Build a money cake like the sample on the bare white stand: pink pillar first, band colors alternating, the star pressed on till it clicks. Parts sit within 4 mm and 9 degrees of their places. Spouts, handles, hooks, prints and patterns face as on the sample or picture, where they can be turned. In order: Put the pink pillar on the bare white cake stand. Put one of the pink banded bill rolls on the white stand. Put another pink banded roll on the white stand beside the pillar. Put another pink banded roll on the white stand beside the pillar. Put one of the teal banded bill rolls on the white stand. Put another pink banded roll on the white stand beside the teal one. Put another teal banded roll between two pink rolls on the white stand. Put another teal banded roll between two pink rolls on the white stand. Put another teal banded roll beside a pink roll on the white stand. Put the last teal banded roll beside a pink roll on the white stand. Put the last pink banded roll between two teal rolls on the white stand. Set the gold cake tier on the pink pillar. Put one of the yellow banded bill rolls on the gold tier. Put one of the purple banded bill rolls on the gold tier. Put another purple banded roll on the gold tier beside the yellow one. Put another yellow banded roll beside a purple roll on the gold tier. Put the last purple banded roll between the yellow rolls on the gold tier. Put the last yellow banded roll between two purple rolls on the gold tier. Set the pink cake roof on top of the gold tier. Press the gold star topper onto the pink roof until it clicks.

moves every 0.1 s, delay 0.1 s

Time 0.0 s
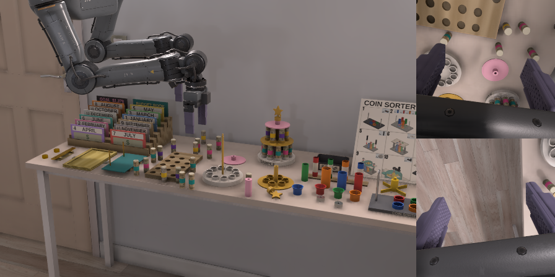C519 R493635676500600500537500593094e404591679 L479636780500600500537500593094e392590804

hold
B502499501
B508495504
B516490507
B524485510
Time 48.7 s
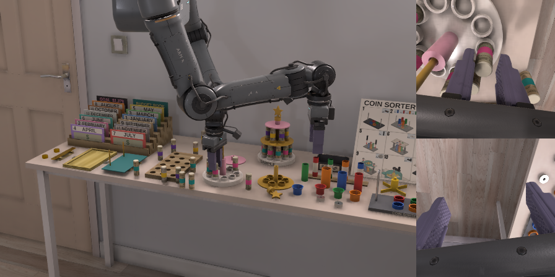C519 R583635630500600500509500600094e496591606 L509683719502600504447504416029e490571783

L473474494499509501500
L461487491499511501500
L455501491499512501500
L454510491499511501500
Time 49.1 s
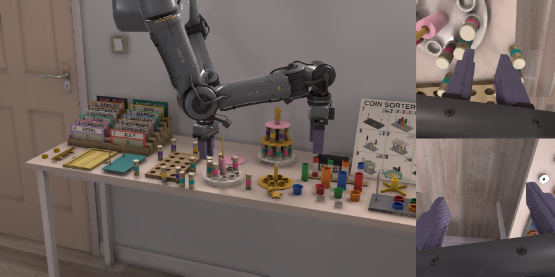C519 R583635630500600500509500600094e496592606 L496675715502600502435503424029e488567786

L459515492499510501500e493509493
L470519494499509501500e494511490
L481520496499507501500
L493513498499504500500
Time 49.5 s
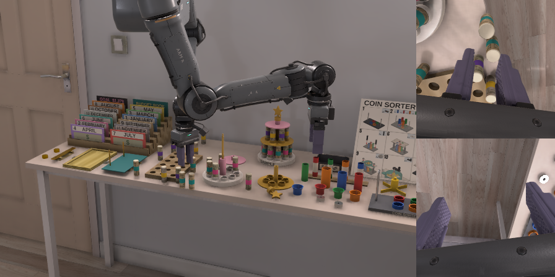C519 R583635630500600500509500600094e496591606 L480682712500600501425501434029e486572782

L498504499
hold
hold
L500511500
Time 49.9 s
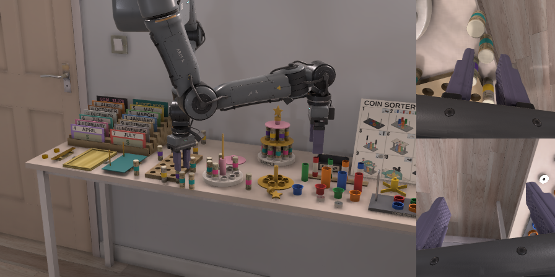C519 R583635630500600500509500600094e496591606 L479685712500600500423500436029e486572782

L500521500
L499518499
L500511500500500500488
L500505501
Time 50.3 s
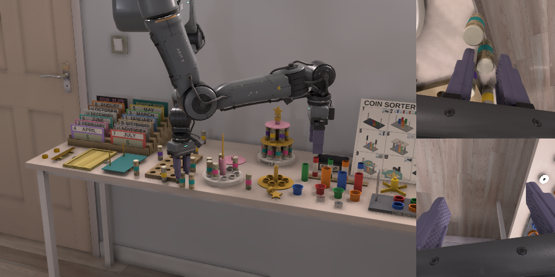C519 R583635630500600500509500600094e496591606 L479691711500600500423500436029e485576778

L501502501
L500501500
hold
hold
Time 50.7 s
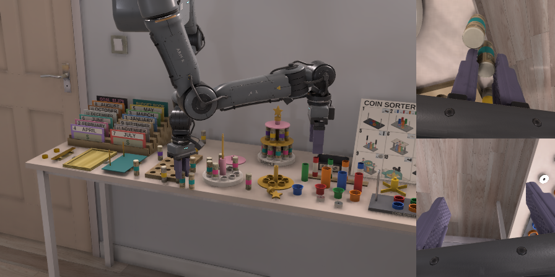C519 R583635630500600500509500600094e496591606 L479692712500600500423500436019e485576778

hold
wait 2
L500488500
L500477500500499500500
L502477503500493500500
